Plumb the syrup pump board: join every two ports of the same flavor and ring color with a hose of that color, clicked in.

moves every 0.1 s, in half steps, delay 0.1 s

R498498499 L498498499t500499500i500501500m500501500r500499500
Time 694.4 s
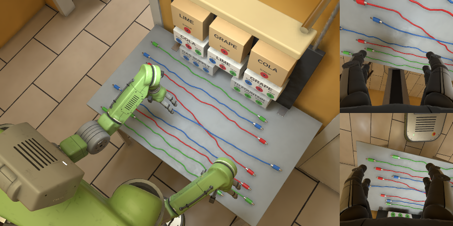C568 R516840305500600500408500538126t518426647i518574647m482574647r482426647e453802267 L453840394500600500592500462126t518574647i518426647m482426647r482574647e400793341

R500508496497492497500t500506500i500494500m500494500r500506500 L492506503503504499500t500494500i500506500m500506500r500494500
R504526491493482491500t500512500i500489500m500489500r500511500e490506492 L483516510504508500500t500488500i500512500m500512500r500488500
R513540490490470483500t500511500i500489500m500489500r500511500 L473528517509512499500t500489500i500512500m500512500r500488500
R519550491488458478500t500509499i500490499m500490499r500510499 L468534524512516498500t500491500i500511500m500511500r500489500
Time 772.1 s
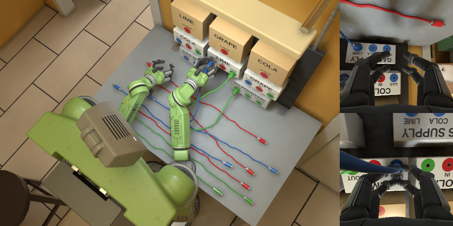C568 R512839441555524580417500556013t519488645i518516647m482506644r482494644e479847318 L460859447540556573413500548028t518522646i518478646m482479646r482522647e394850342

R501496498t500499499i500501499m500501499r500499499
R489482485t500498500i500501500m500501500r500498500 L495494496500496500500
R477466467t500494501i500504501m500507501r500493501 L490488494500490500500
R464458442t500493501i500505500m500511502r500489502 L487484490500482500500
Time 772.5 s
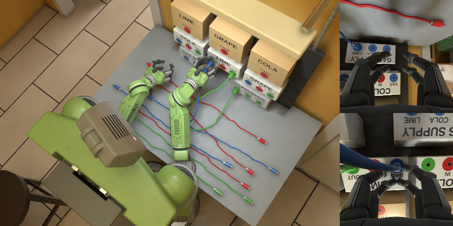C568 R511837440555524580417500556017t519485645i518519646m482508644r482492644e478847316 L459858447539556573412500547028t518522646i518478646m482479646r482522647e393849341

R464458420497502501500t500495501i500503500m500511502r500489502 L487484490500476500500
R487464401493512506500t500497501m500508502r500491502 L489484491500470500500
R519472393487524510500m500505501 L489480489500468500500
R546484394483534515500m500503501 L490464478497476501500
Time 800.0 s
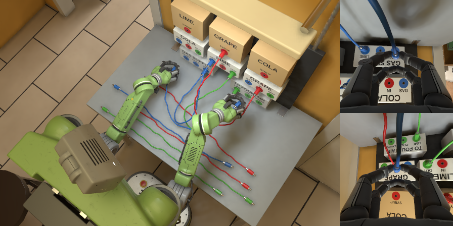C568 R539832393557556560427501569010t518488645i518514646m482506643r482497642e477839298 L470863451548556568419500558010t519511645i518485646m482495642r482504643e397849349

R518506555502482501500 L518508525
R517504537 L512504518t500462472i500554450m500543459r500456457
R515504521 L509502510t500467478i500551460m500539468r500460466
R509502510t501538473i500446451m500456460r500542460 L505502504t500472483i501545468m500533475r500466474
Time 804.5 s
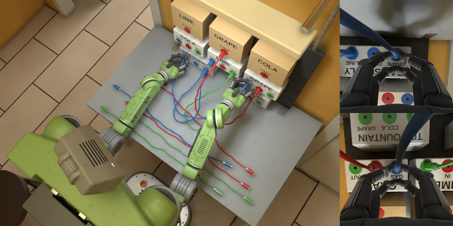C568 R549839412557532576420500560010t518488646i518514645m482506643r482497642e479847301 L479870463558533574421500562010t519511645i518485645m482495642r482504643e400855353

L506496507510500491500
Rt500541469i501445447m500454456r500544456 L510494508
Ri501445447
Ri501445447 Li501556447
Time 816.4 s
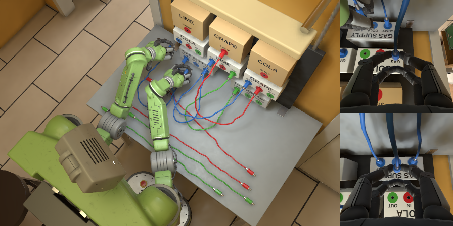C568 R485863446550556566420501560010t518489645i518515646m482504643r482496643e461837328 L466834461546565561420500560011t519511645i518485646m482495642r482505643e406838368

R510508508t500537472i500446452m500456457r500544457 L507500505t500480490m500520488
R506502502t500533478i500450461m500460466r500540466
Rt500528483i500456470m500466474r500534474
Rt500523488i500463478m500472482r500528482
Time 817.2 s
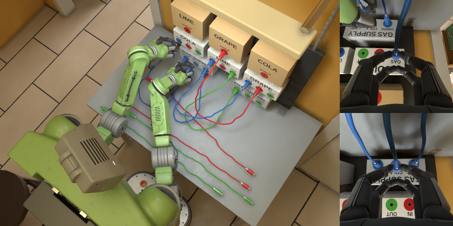C568 R486865448550556566420500560011t518487646i518515646m482505644r482495644e461836329 L468834462546564561420500560011t519512646i518485646m482495643r482505643e407837369

hold
R502498496i500470484m500478487
L502496496
R502498494
R502498496
hold
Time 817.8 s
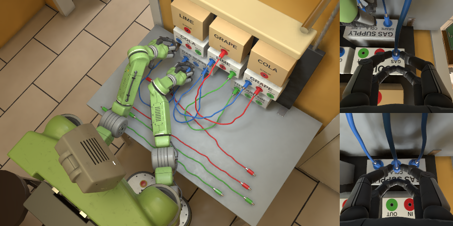C568 R486865448550556566420500560011t518487646i518515646m482505644r482495644e461836329 L468834462546564561420500560011t519512646i518485646m482495643r482505643e407837369

hold
R504506502499500502500 L506508502500502500500
R508516506498500504500 L510516508499502502500
R513520510497500503500 L511520511
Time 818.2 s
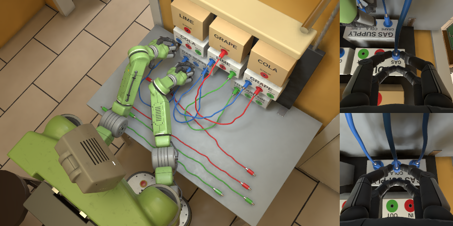C568 R487866448549556566420500560011t518487646i518515646m482505644r482495644e462836329 L468835463546565561420500560011t519512646i518485646m482495643r482505643e407837369

R513518510497500503500t500520490r500522487 L512518514497500501500
R513510510497500503500 L512512514
R511506509 L511506511497502501500
R510502508 L508502508
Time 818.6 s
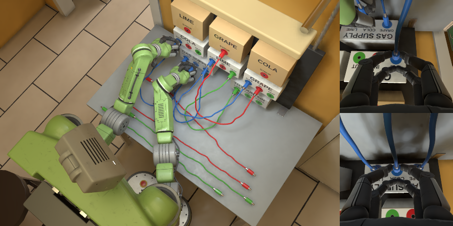C568 R490870451548559565420500560011t518487646i518515646m482505644r482495644e463834333 L471839467546566559421500561011t519512646i518485646m482495643r482505643e409837372

R508500508 L506498507
R508498508 L508498508
R508496508 L510498506503500499500
R510496508 L510500506506500496500
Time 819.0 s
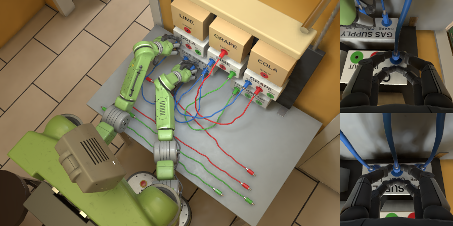C568 R491871454548559565420500560011t518487646i518515646m482505644r482495644e464833336 L472840469546566559421500561011t519512646i518485646m482495643r482505643e410836374

R511496509t500522489i500468483m500476485r500524485 L510496508510500491500t500477487i500534481m500524485r500476484
Rt500526485i500462477m500470479r500530480 L508496508509500493500t499473484i500540475m500529480r500470479
R508498506t500530481i500458471m500466473r500534474 Lt499469480i500545469m500534474r500466474
R507500505t500533478i500454466m500462468r500538469 Lt500465476i500549462m500538468r500462468
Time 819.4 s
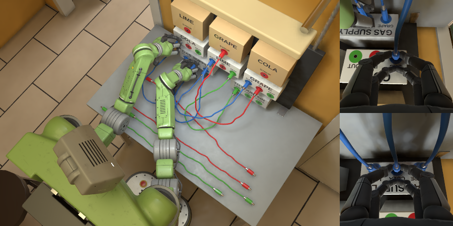C568 R492870454548559564420500560011t519488645i518515646m482504643r482495643e464831337 L473839469548562562421500561011t518512645i518485646m482495642r482504642e409838372

Rt500536474i500450459m500458462r500542462 Lt500462472i500552456m500541463r500459462
Rt499540469i500446450m500454454r500546454 Lt500460468i500555449m500544457r500456456
R507498503506502496500i500445449 L508496506507500494500
R508498506513502490500 L508496506514500488500t500461469r500456457
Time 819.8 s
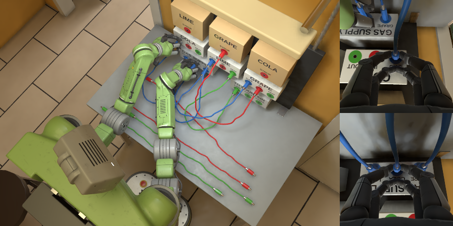C568 R492870455549558565420500560010t518489645i518515645m482504643r482496643e464832337 L473840469549560563421500561010t519510644i518484646m482496642r482504642e408839372

R508496506520500484500t500539470 L507494503520498484500t500461470
R507492503525500482500 L507494503523498481500
R504494500530500480500 L504494500526500480500
R504496500530500480500 L501492498527500481500
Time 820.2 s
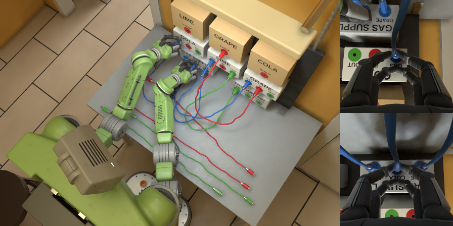C568 R492870454555542572420500560010t519489644i518515645m482504643r482496643e463839332 L473839469555545571421501561010t520510644i518484646m482496642r482504642e405846366

R506494502521500485500 L501492498528500479500
R508490506 L503494499526500480500
L504496502517500485500
L507494505
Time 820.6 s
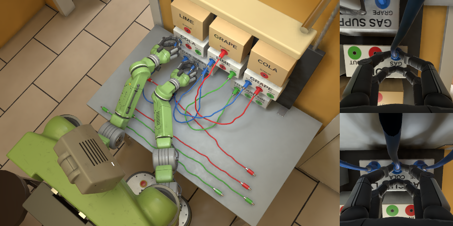C568 R492871454556533575420501560010t519489644i518515645m482504643r482496643e462842330 L472839469559528576421500561010t520510644i518484646m482496642r482504642e401852360

R510488506
Lt498462471i501556448
hold
hold
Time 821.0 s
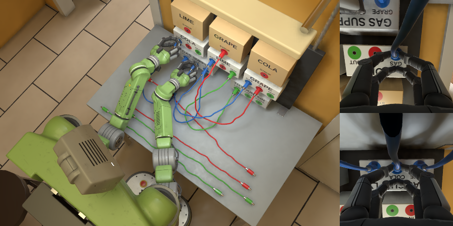C568 R492871454556533576420501560010t519489644i518515645m482504643r482496643e462842330 L472840469559528576421500561010t519510644i518484646m482496642r482504642e401852359

R509488504498498504500 L506490507497504503500
R511488505493496506500 L505490509492510508500
R515486511496496505500 L512490514495510507500
R521484517500496500500 L518490520500506500500
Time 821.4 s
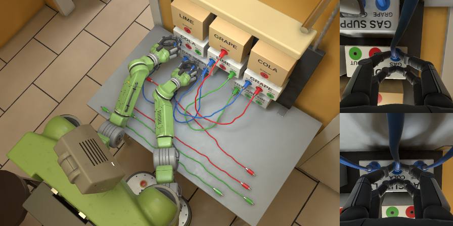C568 R492871454553539575418500558010t519490644i518515645m482504643r482496643e463841331 L472840469561534572424500565010t518509644i518484646m482496642r482504642e402850363

R525484523 L522490524502504496500
R528488527 L525494528
R525492523504500500500 L521496522
R523492523 L520496519503500499500
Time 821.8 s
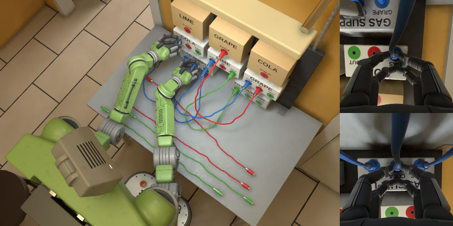C568 R493870455552539576417501556010t519490644i518516646m482504643r482496642e464840332 L473839471562534570425500566010t517509643i518483646m482495641r482504641e403849365

R517494516 L514496512
R512496512503502499500 L510496506501498498500
R513496510 L510496506
hold
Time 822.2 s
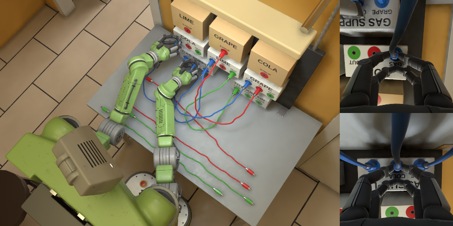C568 R493870455552538576418501557010t519490644i518516646m482504643r482496643e464840331 L473839471562533571425500566010t517509643i518483646m482496641r482504641e402849364

Lt502463471i500556449m500544459r500456458
hold
hold
hold
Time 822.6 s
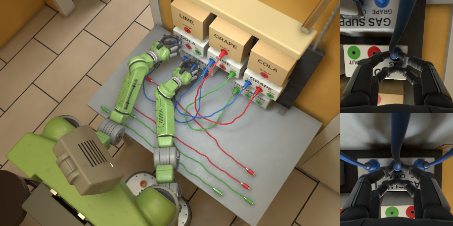C568 R493870455552538576418501557010t519490644i518516646m482504643r482496643e464840331 L473839471562533571425500566010t519509643i518483646m482496641r482504641e402849364

R507498505
R502498501500500500500t499531480i500452466m500462469r500538469
R500498500t500511495i500480492m500484492r500516492
Rt501500500i500500501m500499500r500501500
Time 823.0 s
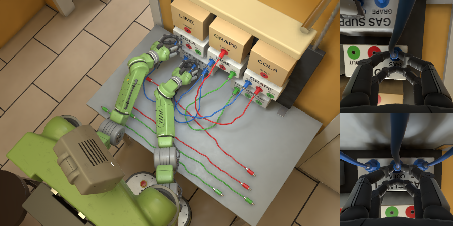C568 R493870455552539576417501557011t519489644i518516646m482505643r482495643e463841331 L473839471562533571425500566010t519509643i518483646m482496641r482504641e402850364

Rt500499500i500501500m500501500r500499500
Rt500499499i500501499m500501499r500499499
Rt500499499i500501499m500501499r500499499
hold
R503502499i500501500
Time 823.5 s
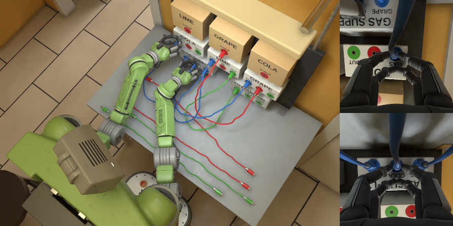C568 R493869455553538576418501557017t519486644i518518646m482508643r482493643e463841331 L473839471562532571425500566010t519509643i518483646m482496641r482504641e402850364

R503502499499500502500 L510496506499500502500
R500502496494502504500i500499500
R497502492488502508500
R491502490484504513500t500501500
R492502488481504514500
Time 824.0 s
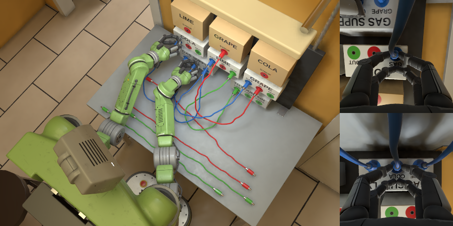C568 R492870454552544573418501557017t519486644i518518646m482508643r482492643e463838332 L473839471562532571425500566010t519509643i518483646m482496641r482504641e402850364

R491500490484504513500
R495500491486502512500t499499501m500506502r500494502
R496500494490502509500t499497501m500508502r500492502
R500502496493502506500t499496502i500501500m500509502r500491503
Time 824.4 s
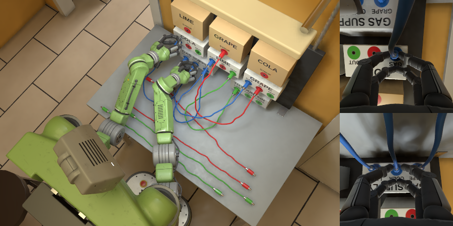C568 R490870452549556566419500559016t519486644i518518646m482510644r482490644e463835334 L473839471562532571425500566010t519509643i518483646m482496641r482504641e402850364

R499500497m500506502
Rt500498501r500496501
Rm500502501r500498501
hold
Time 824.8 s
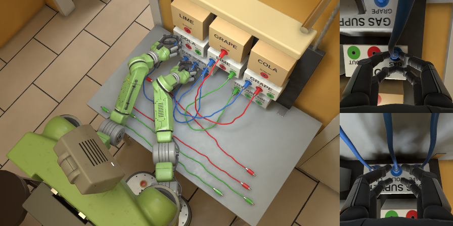C568 R489870451549559565420500560020t518482646i518519646m482518647r482482647e463834334 L473839471562532571425500566010t519509643i518483646m482496641r482504641e402850364

hold
Rt500499500
hold
R504502502
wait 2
R503500499
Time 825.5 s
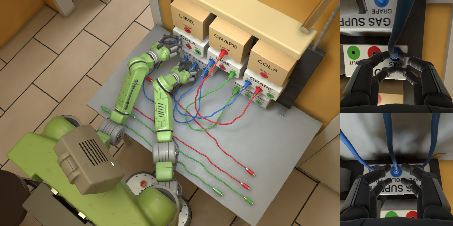C568 R490871452549559565420500560021t518481646i518519646m482518647r482482647e463834334 L473839471562532571425500566010t519509643i518483646m482496641r482504641e402850364

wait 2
Rm500499500r500501500
R504496502t500501500i500497499m500496499r500504499
R504494502t500509497i500486495m500485495r500515494
R504494502500502500500t500504500i500496500m500496500r500505500
Rt500503501i500499502m500498501r500502501
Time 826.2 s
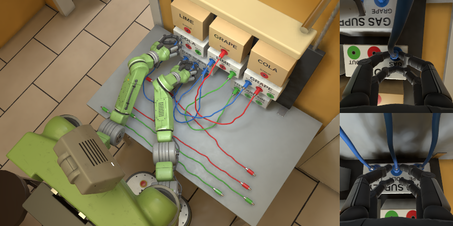C568 R490870452549559565420500560009t518486645i518512644m482510644r482490644e463834334 L473839471562532571425500566010t519509643i518483646m482496641r482504641e402850364

Rt500501502i500506503m500500503r500499503
Rt500503501i500504501m500497501r500503501
Rt500505500m500496500r500504500
Rt500505500m500494500r500505500
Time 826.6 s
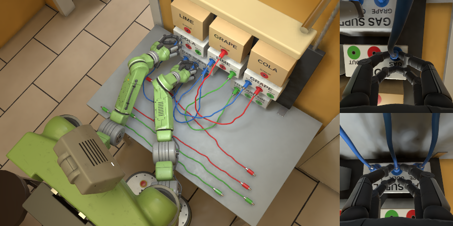C568 R490870452549559564420500561012t518488647i518516647m482509647r482490647e463833335 L473839471562532571425500566010t519509643i518483646m482496641r482504641e402850364

Rt500505498i500493498m500493497r500506497
Rt500520489i500470485m500472483r500528483
Rt500533476i500453465m500456461r500545461
Rt500541465i500448449m500449444r500551445
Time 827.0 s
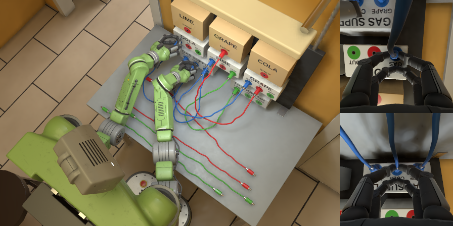C568 R490870452549559564420500561001t518494645i518511645m482504645r482496644e463833335 L473839471562532571425500566010t519509643i518483646m482496641r482504641e402850364

Rt500540466i500448450m500450446
Rt500537470i500451456m500452452r500548453
Rt500534474i500454462m500455458r500545459
Rt500531478i500457468m500458464r500542465
Rt500528482i500461473m500461470r500539471
R505500504t500525485i500465478m500465475r500534476
R510500508499498502500t500521488i500470483m500470481r500530481
Rt500520489i500471484m500471482r500529482
R508498506t500521488i500470483m500470480r500530481
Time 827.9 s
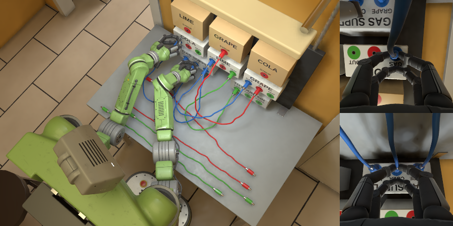C568 R490870453548559564420500560002t518493645i518511645m482505645r482495645e463833335 L473839471562532571425500566010t519509643i518483646m482496641r482504641e402850364

Rt500522487i500469482m500469479r500531479
Rt500523486i500468481m500468478r500532478
R508498506503500499500t500524486i500467480m500467477r500533477
R509500504503496499500t500524485i500466479m500466476
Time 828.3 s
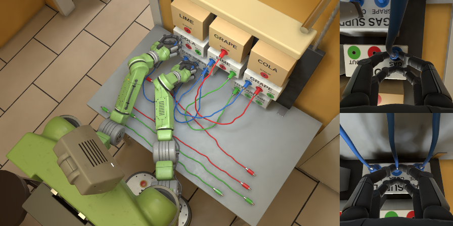C568 R490870453548560564420500560002t518493645i518511645m482505645r482495645e463833335 L473839471562533571425500566010t519509643i518483646m482496641r482504641e402849364

R511500505503494499500t500525485m500465475r500535476
R516498509501492498500t500526484i500464477m500464474r500535474
R522494516500494500500i500463476m500464472r500536473
R526492520502494501500t500527483m500463472r500537473
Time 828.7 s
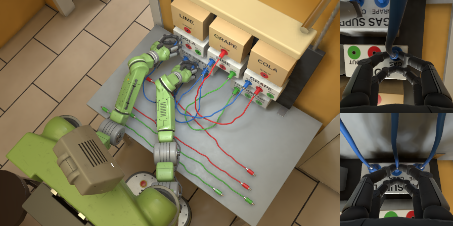C568 R491870453545560566417501556002t518493645i518511645m482504645r482495645e465833335 L473839471562533571425500566010t519509643i518483646m482496641r482504641e402849364

R529492525t500527482i500462474m500462470r500538471
R529492525505498498500t500528482i500461474m500461470r500539470 L510498508
Rt500525484i500463477m500464473r500536473
R521494517505504498500t500521488i500468483m500468479r500531479
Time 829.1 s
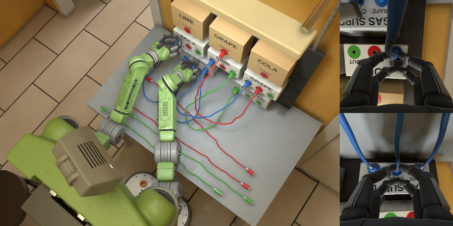C568 R491870453542561567415501553002t518494645i518512644m482504645r482495645e466833335 L473839471562533571425500566010t519509643i518483646m482496642r482504642e402849365

R514498512505506498500t500517491i500473487m500473484r500526484
R512498512t500515492i500476489m500476486r500524486
R514498512505504498500t500517492i500475489m500475485r500525486
Rt500518491i500474487m500474484r500526484
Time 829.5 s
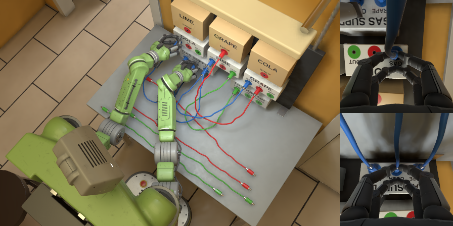C568 R491870453544560567416500555003t519493645i518512644m482505646r482495645e465833335 L473839471562533571425500566010t520509643i518483646m482496642r482504641e402849364

Ri500473486m500473482r500527483
Rt500519490i500472486m500472482r500528482
Rt500520489i500471485m500471481r500529481 L507500503504498495500
Rt500521489i500470484m500470480r500530480 L504498500510498491500
Rt500522488i500469483m500469479r500531479 L507498503509498493500
